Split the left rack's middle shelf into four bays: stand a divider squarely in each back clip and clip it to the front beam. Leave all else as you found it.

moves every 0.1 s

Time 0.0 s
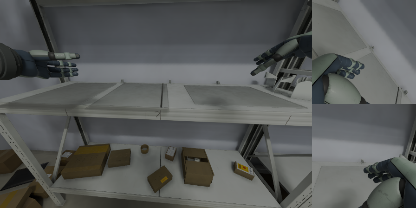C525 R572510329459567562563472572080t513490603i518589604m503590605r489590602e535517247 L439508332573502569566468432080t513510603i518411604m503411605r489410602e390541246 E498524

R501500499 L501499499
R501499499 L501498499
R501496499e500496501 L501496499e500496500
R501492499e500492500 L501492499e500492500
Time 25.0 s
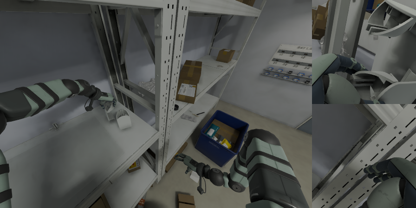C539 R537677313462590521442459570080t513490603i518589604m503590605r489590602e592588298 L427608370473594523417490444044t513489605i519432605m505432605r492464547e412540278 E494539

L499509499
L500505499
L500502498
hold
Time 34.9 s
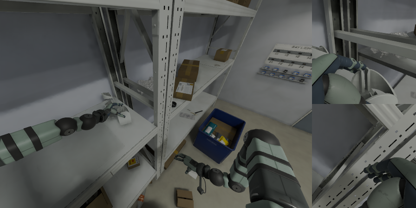C539 R537677313462590521442459570080t513490603i518589604m503590605r489590602e592588298 L448611364570560538536516408080t512507604i520415606m505414606r492466555e385567266 E494539

hold
L500499499t500498501m500501500
Lt500494501i500504500m500504500
Lt500491500i500507500m500508500
Lt500490500i500509500m500510500
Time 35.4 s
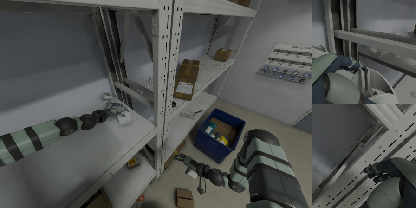C539 R537677313462590521442459570080t513490603i518589604m503590605r489590602e592588298 L448611364570560538536516408067t512500606i520421606m505420606r492466555e385567266 E494539

Lt500493499i500510500m500511500
Lt500494499i500510500m500511500
Lt500493500i500509500m500511500
Lt500491500i500509500m501511500
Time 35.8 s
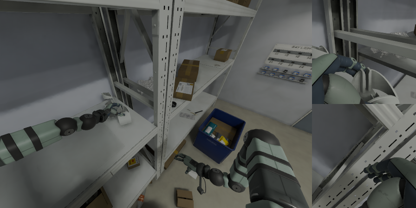C539 R537677313462590521442459570080t513490603i518589604m503590605r489590602e592588298 L448611364570560538536516408049t512493605i520431606m505433606r492466555e385567266 E494539

Lt500502500i500498500m501511500
Lt500494500i500501500m500503499
Lt501478498i499508499m499507497r500500498
Lt503463492i499516497m499512494
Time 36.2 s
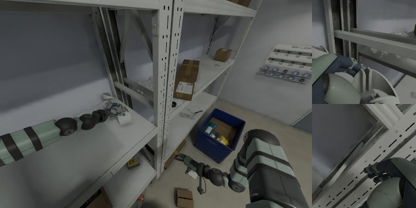C539 R537677313462590521442459570080t513490603i518589604m503590605r489590602e592588298 L448611364570560538536516408047t513492605i520432606m505434606r492466554e385567266 E494539

Lt503463491i499516497m499516494r500500497
Lt503463490i499518496m500519494
Lt502464490i499519496r500500498
Lr500500498
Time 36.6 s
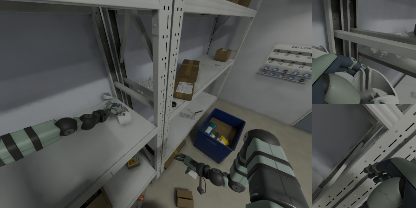C539 R537677313462590521442459570080t513490603i518589604m503590605r489590602e592588298 L448611364570560538536516408045t513492605i520433605m506435605r492466552e385567266 E494539

Lr500500498
R499498499501500501500t500502501i500498501m500498500r500498500 L500498499
R492488499504500504500t500505501i500495501m500495500r500495500e511500493 L500492499i498517497r500500498
R484477499507499507500t500508501i500492501m500492500r500492500e520502485 L499486498
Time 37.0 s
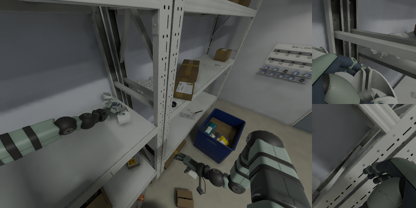C539 R534673313458588524444454569080t513493604i518585605m503586605r490586602e594588296 L448609364570560538536516408045t512492605i520433605m506435605r492466549e385566265 E494539

R477467499511498510500t500510500i500491500m500490500r500490500e520504484 L498480494
R473462498513498512500t500510500i500490500m500489500r500489500e518508484 L496478491t504463490r500499498
R472460499513498513500t500511500i500490500m500489500r500489500e517511483 L491479486499501499500
R472460500513498513500t500506500i500494500m500489500r500490500e512513486 L487482481
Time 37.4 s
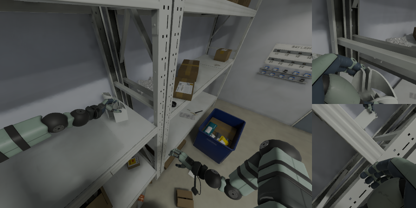C539 R522657314443573538452433556055t513506604i518573605m503573605r490573602e602591289 L445600360571560537536515408045t512492605i519433605m506435605r492465547e382563261 E494539

R471460500514498513500t500505500i500495500m500495500r500495500e505515492 L484484475499500499500
R471461500514498513500t500505500i500496500m500496500r500497500e500518495 L482485472499500499500r500499500
R471461500513498513500t500509500i500495500e499520495 L482487470500501499500
R472461500513499513500t500501500i500499500e496520498 L483488469500501499500
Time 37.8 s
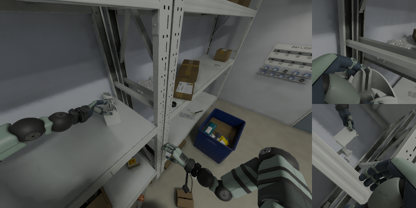C539 R510639315430552549465415540042t513513604i518567605m503568605r490569602e604599286 L438594348572559537536514408045t512492605i519433605m506435605r492464547e377565248 E494539

R472461500514498513500t500502500i500498500m500499500e489520503 L484489467
R471461500514498513500t500498500i500501500e487521504 L485490467
R471461501513498513500i500500499e485522504 L486492467500500501500
R472461501513498513500i500501500e480519508 L486493466501500501500
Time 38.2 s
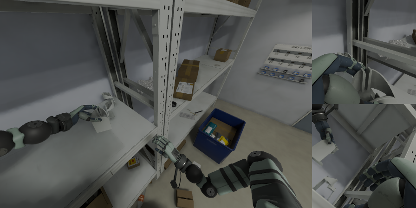C539 R497621316421527556481404521043t513511604i518567605m503567605r490569602e599608287 L431590334572559537536514408045t512492605i519433605m506435605r492464547e372572234 E494539

R472461500514498513500e477518510 L486494465501500501500t505463490i499517497m498518494
R472462500513499512500e474517511 L487496466500500502500
R476467501511499510500i500499500e477515508 L490498471500500502500
R482475501509499508500e481512506 L493499477
